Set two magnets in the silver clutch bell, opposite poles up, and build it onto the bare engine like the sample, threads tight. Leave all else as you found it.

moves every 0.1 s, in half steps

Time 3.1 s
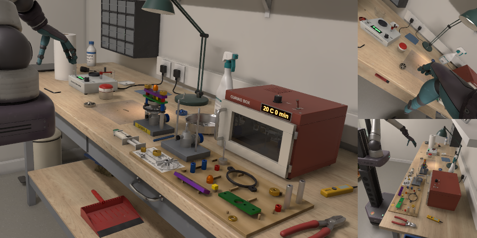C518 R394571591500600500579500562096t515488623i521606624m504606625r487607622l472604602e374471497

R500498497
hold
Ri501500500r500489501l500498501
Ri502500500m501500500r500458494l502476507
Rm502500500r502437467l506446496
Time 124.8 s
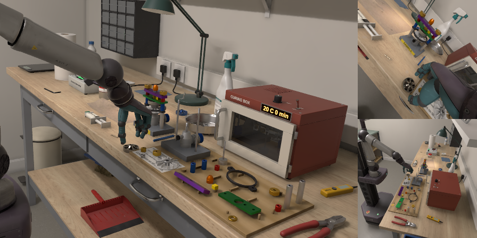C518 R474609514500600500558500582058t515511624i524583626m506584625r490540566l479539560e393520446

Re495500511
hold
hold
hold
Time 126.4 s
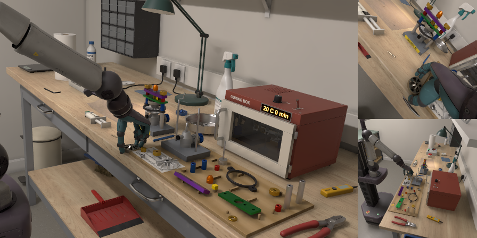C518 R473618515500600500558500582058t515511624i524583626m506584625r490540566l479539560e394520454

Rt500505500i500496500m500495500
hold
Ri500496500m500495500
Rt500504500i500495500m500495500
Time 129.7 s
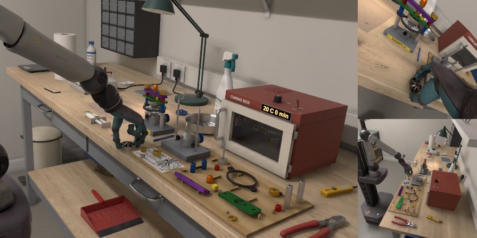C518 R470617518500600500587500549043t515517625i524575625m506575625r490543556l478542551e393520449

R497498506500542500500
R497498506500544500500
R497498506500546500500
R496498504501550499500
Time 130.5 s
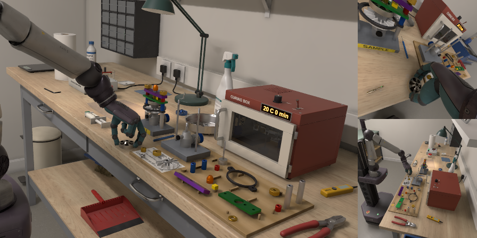C518 R469617521500600500600500493043t515517625i524575625m506575625r490543556l478542551e394520458

R492500509500578500500
R493500507500580500500
R493502507500580500500
R495504506500578500500
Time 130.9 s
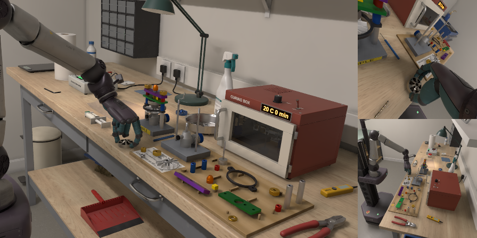C518 R468617522500600500587500451043t515517625i524575625m506575625r490543556l478542551e395522470

R496506504500572500500t501507499i500497500m500497499
R496506502500552500500t500502500i500499500m500499500
Rt500499500i500501500m500501500
Rt500497500i500503500m500503500
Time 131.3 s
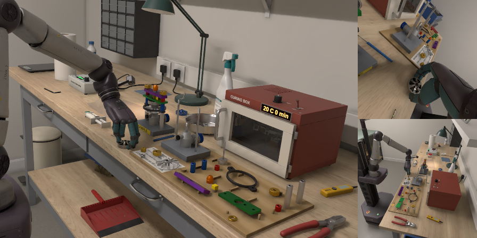C518 R467618523500600500571500430045t515516625i524576626m506576625r490543556l478542551e396525479

Rt500495500i500505500m500505500
Rt500489500i500510500m500511500r500498504l501498503
Rt500492500i500508500r500499503l500499503
Rt500496500m500508500r500498506l500499504
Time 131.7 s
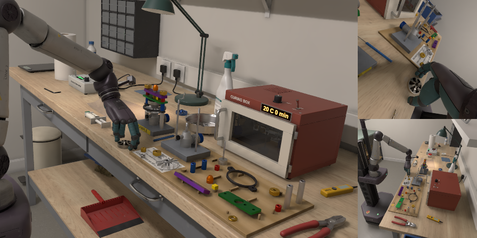C518 R467618523500600500570500429064t515507625i524586626m506586625r490542559l478541554e396525480

Rr500499504
Rm500503500r500500504l501498504
Rr500500502
Rm500501500r500500502l501499503
Rr500500502
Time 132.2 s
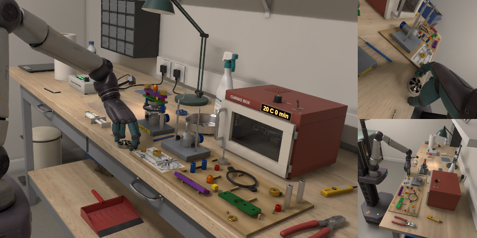C518 R467618523500600500571500429066t515507625i524586626m506589625r490541564l479539559e396525480

Rm500499500r500500502
Rr500499501
R500498497500498500500m500498500r500499501
R500486497500482500500
R500476497500458500500
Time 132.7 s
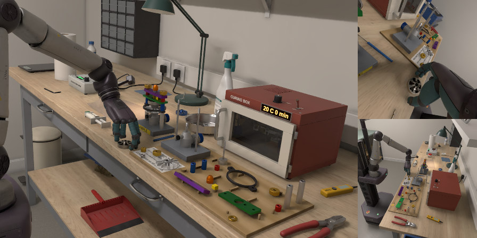C518 R467617523500600500574500433065t515507625i524586626m506587625r490540566l479539559e396525479

R500472497500428500500
R500478497500404500500
R500486497500388500500
R500490497501384499500
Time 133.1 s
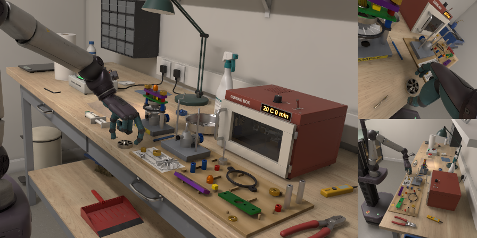C518 R468614523499600499597501477065t515507625i524586626m506587625r490540566l479539559e395521465

R499492499501388499500
R497492497501396499500
R497494497501406499500
R500494497501414499500
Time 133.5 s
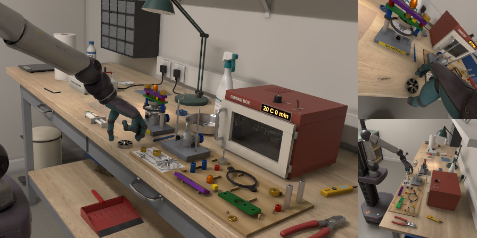C518 R467613523499600500594501534065t515507625i524586626m506587625r490540566l479539559e393520451

R500496497501422499500
R503496497501430499500
R503498497501436499500
R503496497501440499500
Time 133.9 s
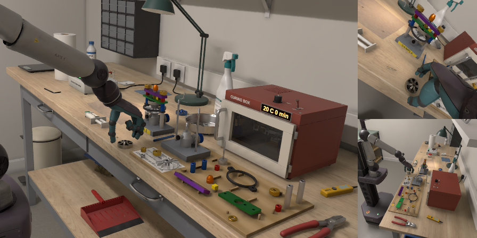C518 R467613523499600500575501566065t515507625i524586626m506587625r490540566l479539559e393520448

R501498499501440499500
R501498499501438499500
R501498499501436499500
R501498501501432499500
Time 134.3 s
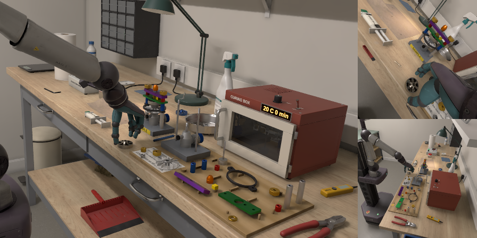C518 R467613522499600499553501585065t515507625i524586626m506587625r490540566l479539559e393520451

R501498501501428499500
R501498501503422500500
R500498500503414500500
R500500500503408500500e547516588
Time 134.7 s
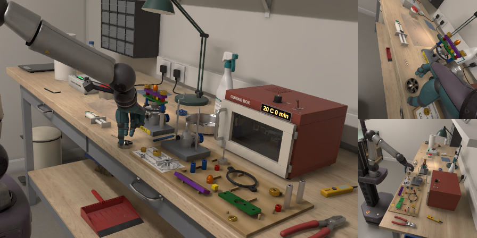C518 R467613523500600499514501599065t515507625i524586626m506587625r490540566l479539559e397521461

R500500500503414500500
R500500500503426500500
R500500497501450501500
hold
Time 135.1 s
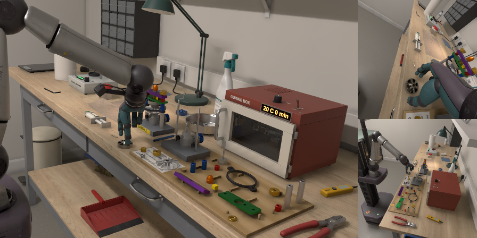C518 R468613523500600500473500596065t515507625i524586626m506587625r490540566l479539559e404523472

hold
hold
hold
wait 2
R499510499t500503500i500497500m500497500
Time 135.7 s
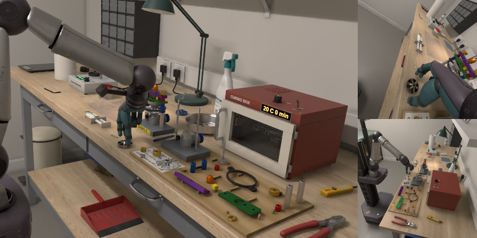C518 R468613523499600500468500595065t515507625i524586626m506587625r490540566l479539559e405524473

R497518497
R497524497m500497500
R497522497t500503500i500498500m500498500r500500499
R497516497t500501500i500499500m500499500r500501500
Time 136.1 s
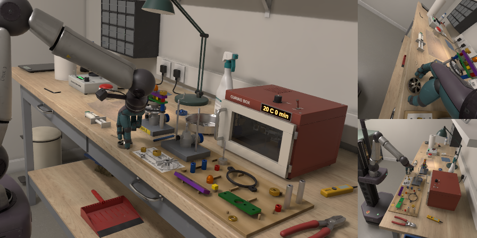C518 R467617523499600500468500595059t515510625i524583626m506583625r490540566l479539559e406524474

Rt500503500i500498500m500498500r500500499
Rt500500499i500501500m500501500r500500501
Rt500504500i500495500m500495500
Rt500504500
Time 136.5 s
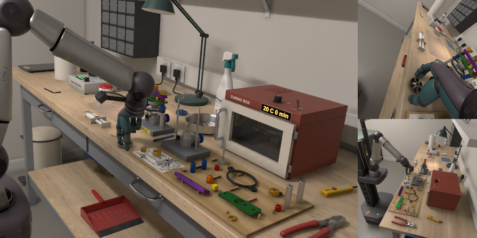C518 R467618523499600500468500595055t515512624i524582626m506582625r490540566l479539559e406524475

Rt500505500i500495500m500495500
Rt500504500i500495500m500495500
Rt500504500i500494500m500495500
Rt500504500i500494500m501500500
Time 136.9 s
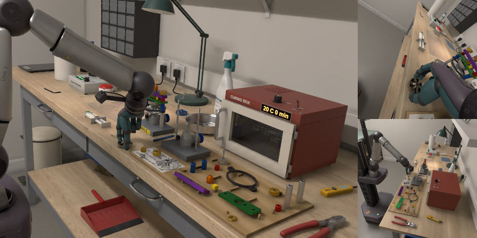C518 R467618523499600500468500595045t515516625i524576626m506577625r490540567l479539559e406524475

Rt500502500i500499500m500499500r500500499
Rt500506499i499498499m500497499r500500498l500500499
Rt501509499i499496499m499495499r500500497l501500497
Rr500500497
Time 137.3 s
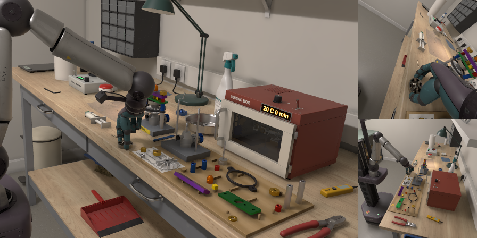C518 R467618523499600500468500595043t515517625i524574625m506576625r490540565l479539558e406524475

Rt501509499i500495499m500495499r500500497l501501497
Rr500500497
Rr500500497l500500498
Rr500500497l500500498
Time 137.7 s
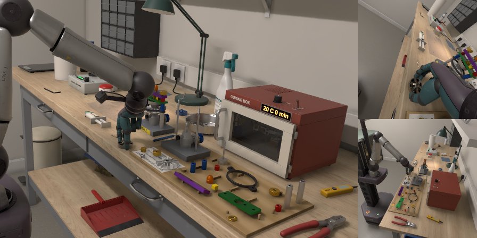C518 R467618523500600500468500595042t515517625i524574625m506575625r490540561l479540555e406524475

hold
R500498497501504499500r500501497l500501498
R503494494501530499500
R505492491500558500500
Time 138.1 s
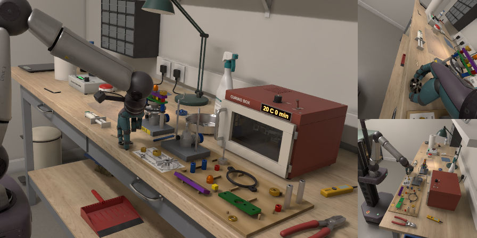C518 R467618523500600500472500596042t515517625i524574625m506575625r490541558l479541552e405524474

R507490487500576500500r500501499l500501499
R508494486500580500500
R508496486501576499500
R508498486501570499500t500510499r499501499
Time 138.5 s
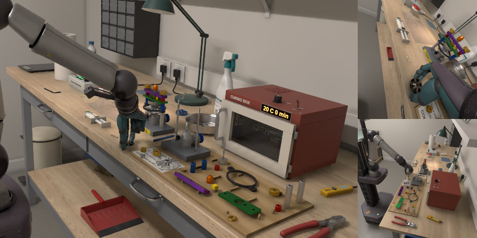C518 R469617521500600499518501598042t515517625i524573625m506575625r490542557l478541551e399521464

R507498487501560499500
R505498489500554500500
R505498491500550500500
R505498491500546500500
